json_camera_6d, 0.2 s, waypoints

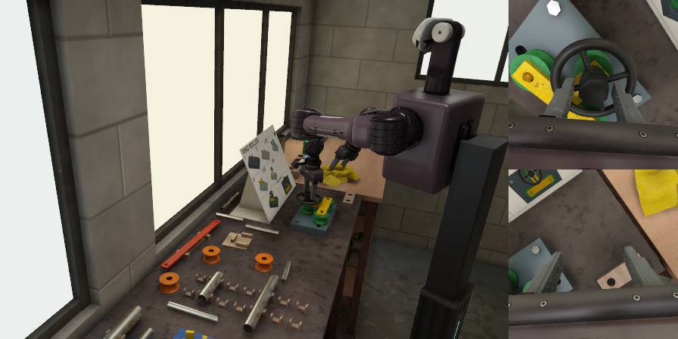R 381 -17 1811, -34 67 65, 76 -20 61, 76. L 233 104 1675, -5 93 36, -37 -35 86, 47. Base. Camera 822, 4 -93 -37
{"right": {"position": [0.381, -0.017, 1.811], "rotation": [-0.545, -0.711, 0.445, 0.764, -0.203, 0.612], "gripper": 0.076}, "left": {"position": [0.233, 0.104, 1.675], "rotation": [-0.929, 0.094, -0.358, -0.368, -0.355, 0.860], "gripper": 0.047}, "base": [0.000, 0.000, 0.000]}

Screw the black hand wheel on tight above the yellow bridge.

{"right": {"position": [0.382, -0.017, 1.811], "rotation": [-0.545, -0.711, 0.445, 0.764, -0.203, 0.612], "gripper": 0.076}, "left": {"position": [0.234, 0.104, 1.674], "rotation": [-0.929, 0.093, -0.359, -0.368, -0.354, 0.860], "gripper": 0.030}, "base": [0.000, 0.000, 0.000]}
